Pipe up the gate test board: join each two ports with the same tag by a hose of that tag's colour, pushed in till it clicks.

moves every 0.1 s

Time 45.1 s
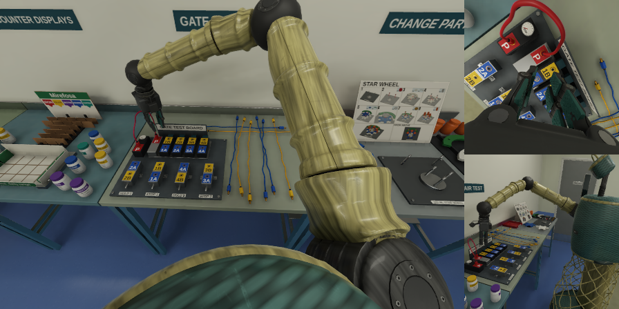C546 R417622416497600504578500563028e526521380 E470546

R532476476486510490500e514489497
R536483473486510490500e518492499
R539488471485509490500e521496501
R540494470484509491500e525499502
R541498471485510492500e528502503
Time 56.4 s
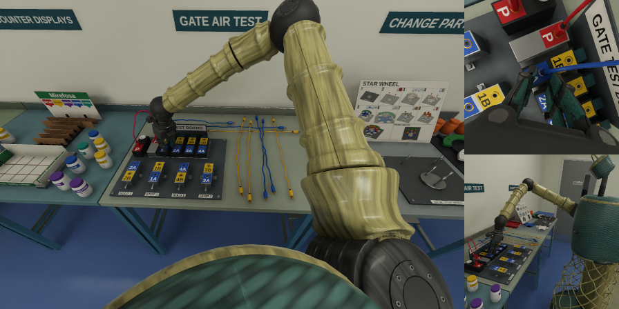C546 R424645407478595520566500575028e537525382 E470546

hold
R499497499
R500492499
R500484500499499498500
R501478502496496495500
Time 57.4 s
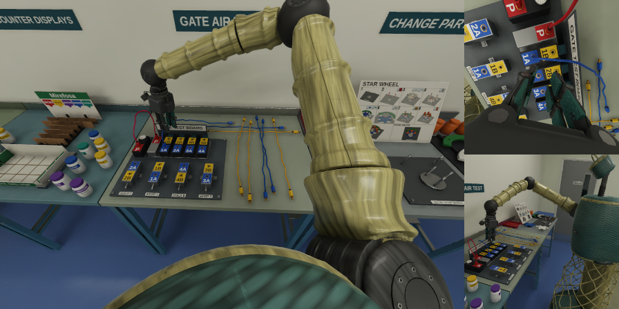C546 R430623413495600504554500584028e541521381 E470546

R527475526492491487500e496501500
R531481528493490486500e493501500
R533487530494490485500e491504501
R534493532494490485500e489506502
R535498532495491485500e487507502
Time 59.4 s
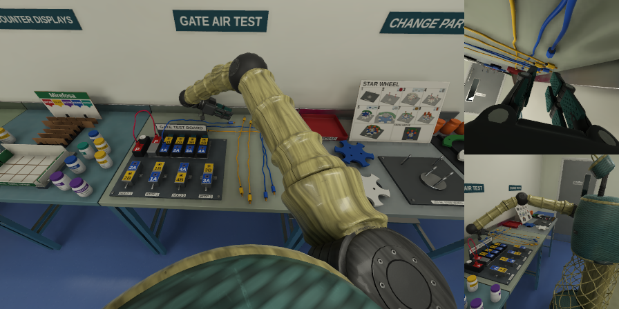C546 R495647470588546514484501599028e512555386 E470546

R502517502502495494500e492515500
R500508500
R499502499501499499500
hold
R500500500
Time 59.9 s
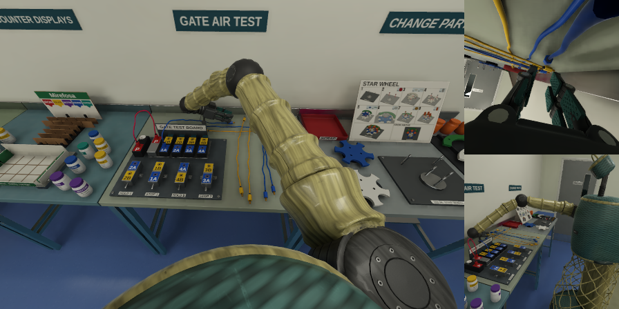C546 R495651471589542517481500598028e509559386 E470546

hold
hold
hold
R501503499500498500500
R502507500500497500500
R501509500500498500500
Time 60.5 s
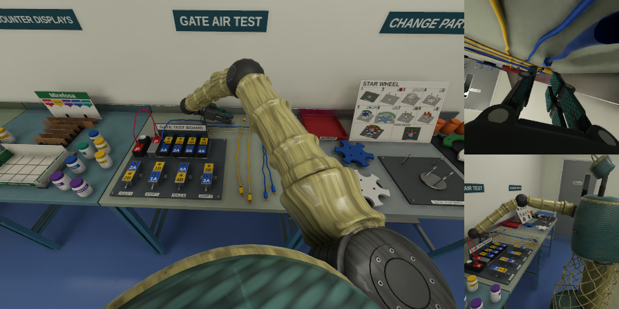C546 R495652471589542519479500598028e510559386 E470546

R500509500
R500507500
R500503500
hold
hold
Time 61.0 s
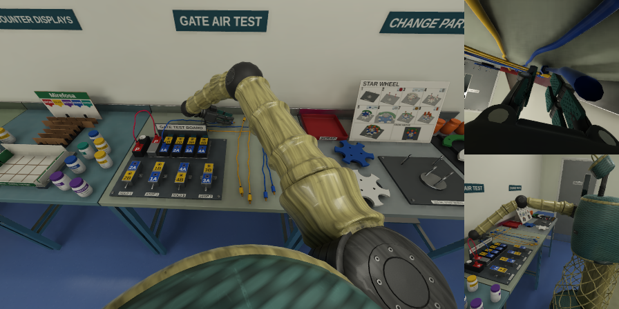C546 R495655471589542520478500598028e509561386 E470546

R500500499500499500472
hold
hold
hold
hold
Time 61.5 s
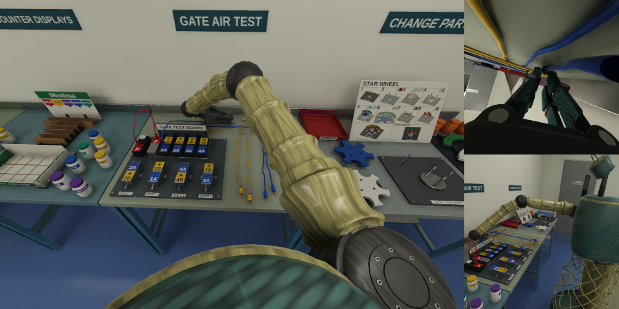C546 R495656471588542521477500597013e509561386 E470546

hold
hold
hold
R499488499499501504500
R498476496499502508500
R495465489498502512500e527461501
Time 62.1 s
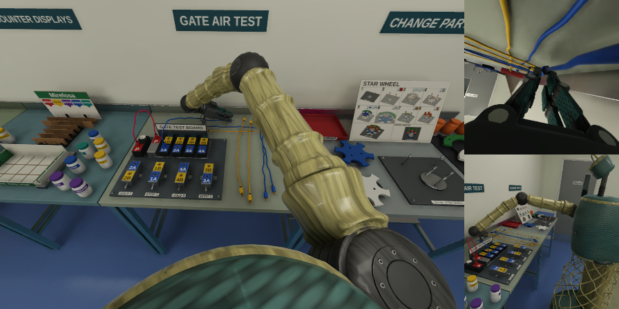C546 R495649469585549519479499598013e513555386 E470546

R490460481497502514500e531457500
R483460474497503515500e532457497
R478463468496504516500
R475468463496504516500
R474472460497503516500e527470494
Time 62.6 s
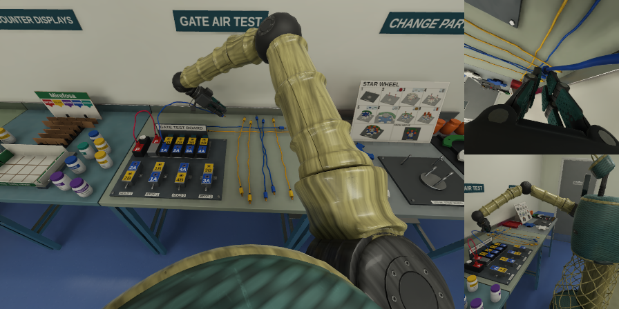C546 R484630453568572512483499599013e529532384 E470546

R472476458497503515500e526476494
R471479457497503515500e522481495
R469482456497503515500e521484495
R469485455497503515500e520486495
R469488455498503515500e518489496
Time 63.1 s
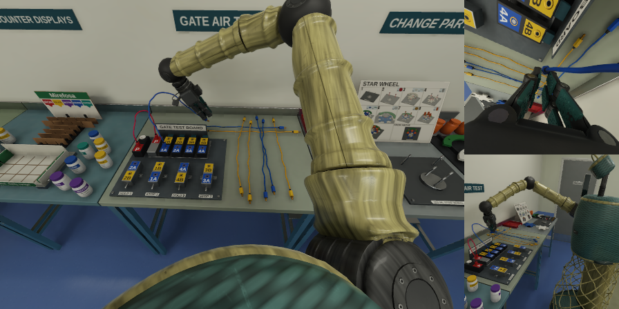C546 R468620430546589507488499599013e541521381 E470546

R468490455498503515500e516492497
R468493454498503515500e514494497
R468495454498503515500e513496498
R468498454498503515500e511499499
R468500454498503515500e510500500
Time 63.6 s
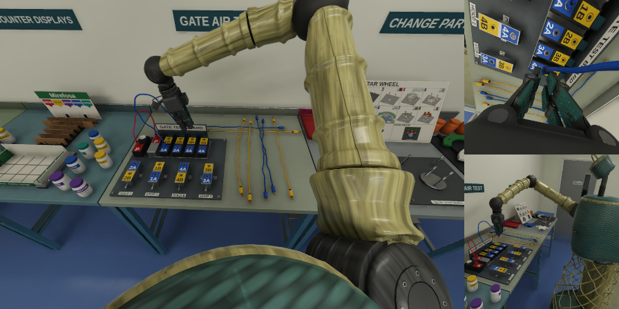C546 R451617405520598503494498600013e548517379 E470546

R468504454498502515500e508502501
R468507454499502516500e506503501
R468512455499503516500e504506502
R469516456499503517500e502509504
R471524459499503518500e502513506
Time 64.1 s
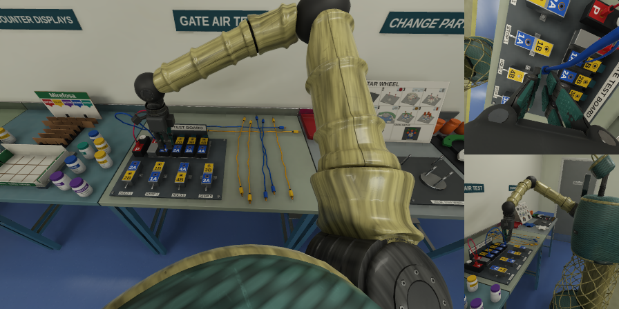C546 R434623381491600502499498600013e550519380 E470546

R475531463500503518500e500516507
R482535473500502516500e501519508
R488535482500502514500e503520508
R494528490500502511500
R498520496500501507500
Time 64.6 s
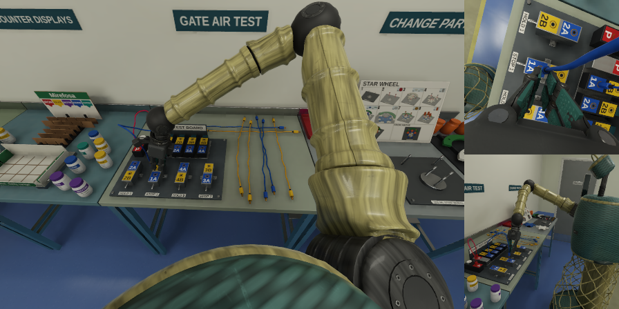C546 R427639370467594504504497600013e550527383 E470546

R500510499
R500504499500500501500
hold
hold
hold
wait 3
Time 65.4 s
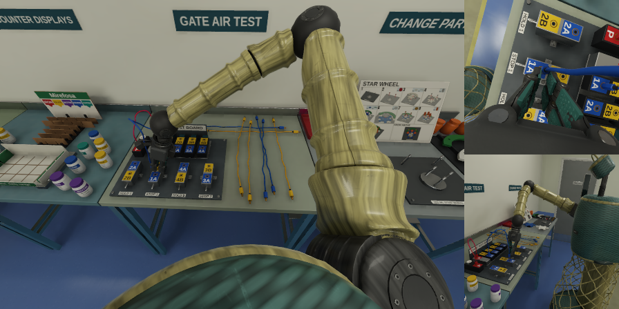C546 R427641370465594504504498600013e551529384 E470546

hold
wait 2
R499504498
R499508496499500501500
R499508497
R500506500
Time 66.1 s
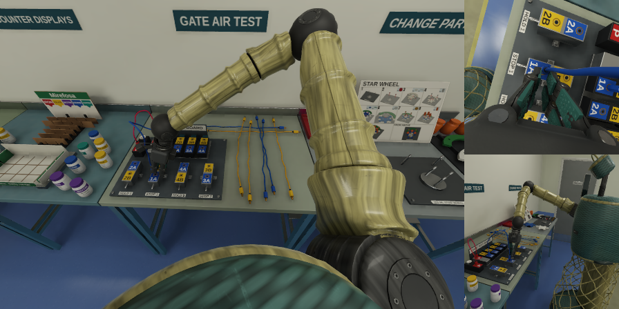C546 R426644369464593503504499600013e550530385 E470546

R500506500
R500506499
R499507500e498505502
R500508500e497506502
R500507500500500499500e497504501
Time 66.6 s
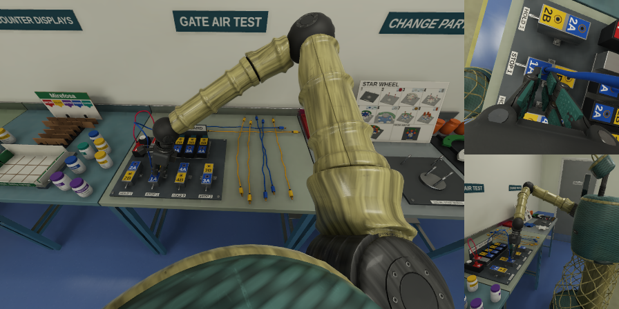C546 R426647369463593503504498600013e550533385 E470546

hold
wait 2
R500505500
R500509500
R500514500
R500518500
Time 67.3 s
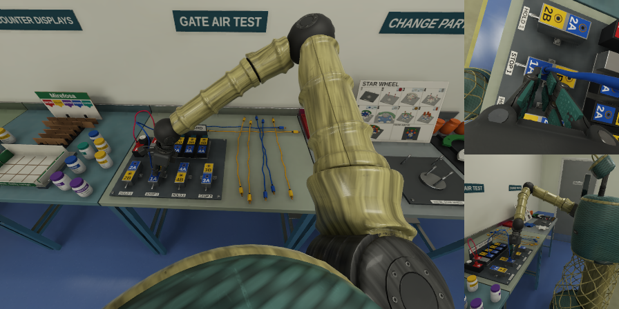C546 R426647369462593503504498600013e550533386 E470546

R500520500
R501518499
hold
hold
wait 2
R501509500
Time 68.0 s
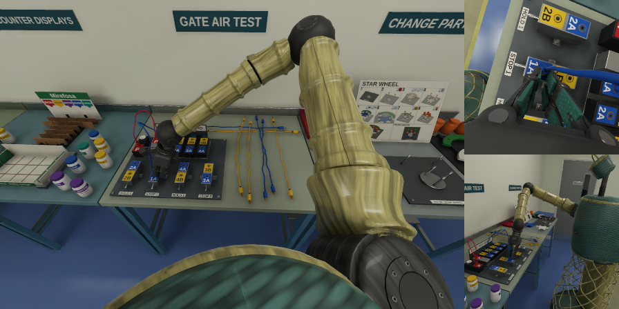C546 R426648369460592504505498600013e550534386 E470546

R501502499e493498500
R501499499
R501497499
hold
hold
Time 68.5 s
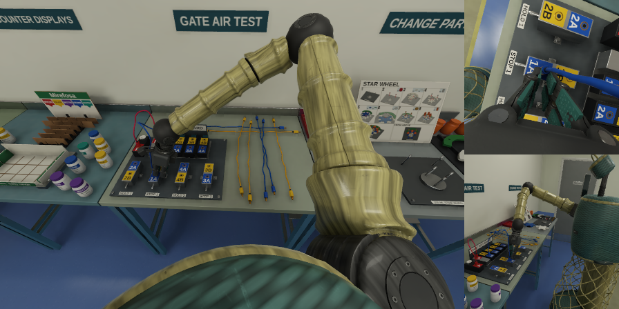C546 R427648369464593503504498600013e549533385 E470546

R501498499500500500515
R501499499
hold
hold
R499497500
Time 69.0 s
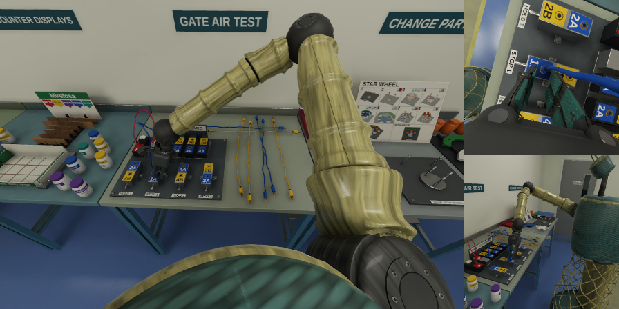C546 R427648369464593503504498600028e549533385 E470546

R499492499
R500484496500502497500
R500477493499506493500e490481493
R501469490499509489500e486474490
R504464487498511486500e484470488
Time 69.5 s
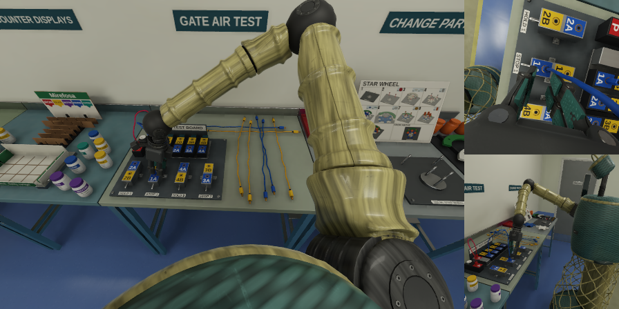C546 R427637366474596505512499599028e546524382 E470546

R509463487497512486500
R513466488497512486500
R518470489496513485500
R521474490495513485500e497481490
R525478491494512486500e502488493
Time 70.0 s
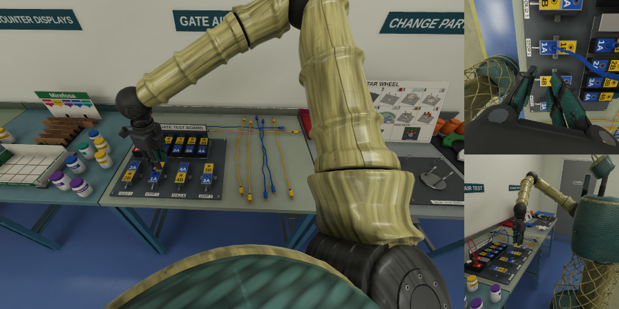C546 R435620360500600501535499594028e542510376 E470546

R529483493494512486500e505490495
R531487494493513486500e507493496
R532491495493513486500e509497498
R534496496492512487500
R535498497491512488500
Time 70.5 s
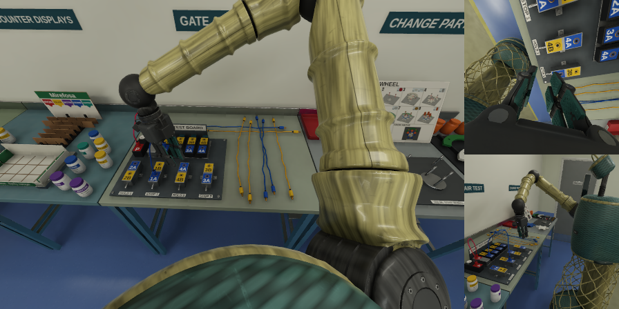C546 R452613357523596486555499583028e548506374 E470546

R536501498491513488500
R536504498491513488500e517510505
R536507499490513488500e520515507
R537510500489512489500
R537513501488512490500
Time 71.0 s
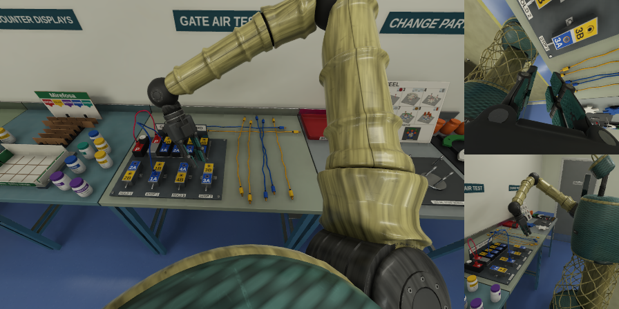C546 R472616356536585462573500568028e559512376 E470546

R535514501488513490500
R534516502488513491500e524522507
R534518502488512492500e526525507
R534520502488512492500e525526506
R532521502488512492500e523526505
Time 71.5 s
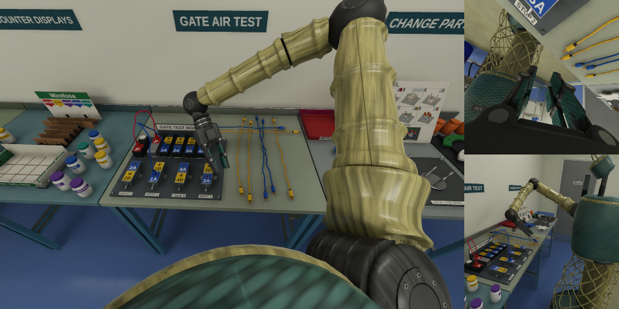C546 R491625357536567435588500548028e572524379 E470546

R529523503487512493500e521528505
R527525503487512494500e522528504
R526528503487512495500e520530504
R523529503487512496500e517531504
R518529502487512497500e513531504
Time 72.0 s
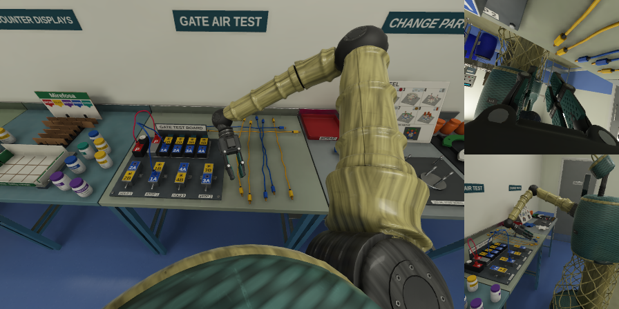C546 R506640358524545414596500526028e584540381 E470546

R513529502487511497500e509530504
R508523502490508498500e504525504
R504517501493506499500
R501508500
R500502499
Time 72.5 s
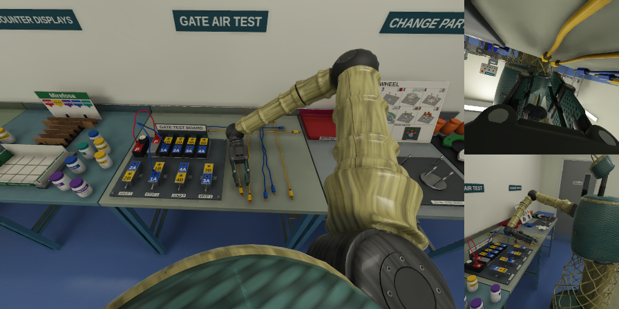C546 R510651359512529405599500512028e586552383 E470546

hold
hold
hold
R498507499500501500500
R496514499
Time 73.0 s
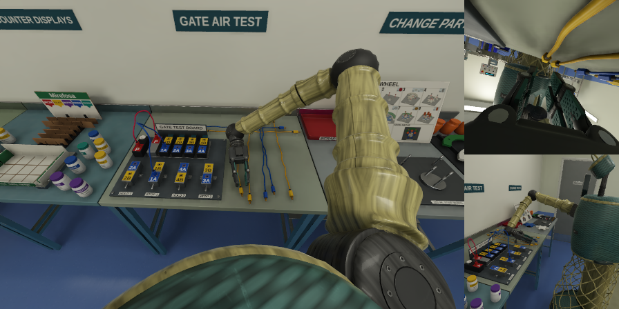C546 R510652359511529405599500512028e586552384 E470546

R497515499
R498512500
R500507499
R500503499
hold
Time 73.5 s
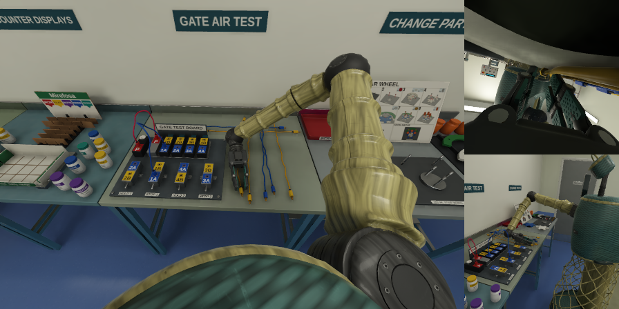C546 R510657359511529405599500512028e583555385 E470546

hold
R499500500500500500472
hold
R500499499
R500499499
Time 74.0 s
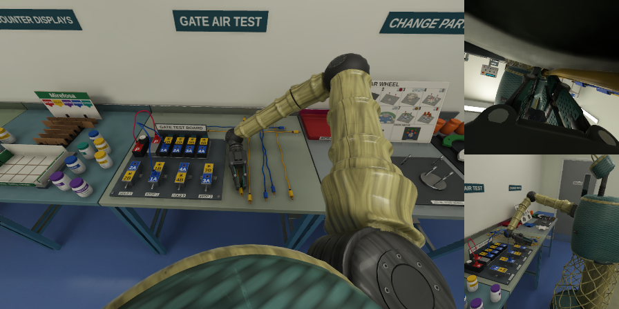C546 R509657359511529405599500512015e583555385 E470546

hold
hold
R496490499502499500500
R492479498505498500500e502486497
R487468497508496501500e503477495
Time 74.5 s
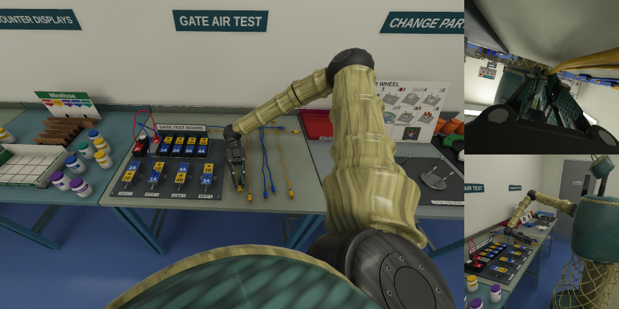C546 R508653359513532406599500513015e583552384 E470546

R483461498509496501500e500470494
R478457501510495502500e497465493
R476456504511495502500e492466493
R474456508512494502500e489465493
R473458512512494503500e485468494
